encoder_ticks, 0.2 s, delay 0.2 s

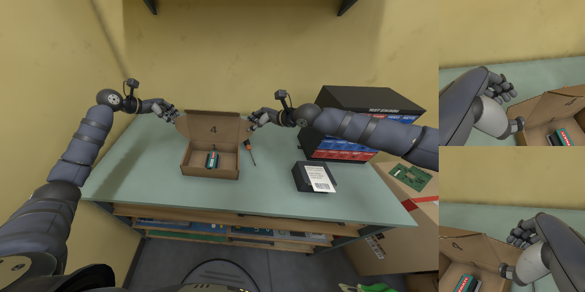R joints 93 43 -100 96 76 -27 77, 630 -56 194, -1 71 -71, 100 2 0, 35, tips 15 21 124, 21 72 125, 4 71 125, -13 73 121, -27 75 109. L joints 43 45 -17 88 79 -69 30, 628 265 207, 1 -71 -71, -100 -1 0, 34, tips 15 -22 124, 21 -72 125, 4 -71 125, -12 -72 121, -28 -74 109. Torso joints 709. Base. Head 7 46. Camera 131 10 572, 69 8 -72, 12 -99 0
3103,2539,906,3136,2918,1743,2923,35,15,21,124,21,72,125,4,71,125,-13,73,121,-27,75,109,2534,2561,1852,3049,2947,1264,2395,34,15,-22,124,21,-72,125,4,-71,125,-12,-72,121,-28,-74,109,709,0,0,2048,2126,2569

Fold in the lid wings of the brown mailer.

3103,2539,906,3135,2919,1743,2921,35,15,22,124,21,73,125,5,72,125,-13,72,121,-27,74,109,2517,2551,1845,3064,2930,1282,2405,34,15,-23,124,21,-71,125,4,-71,125,-12,-72,121,-28,-74,109,709,0,0,2048,2126,2569
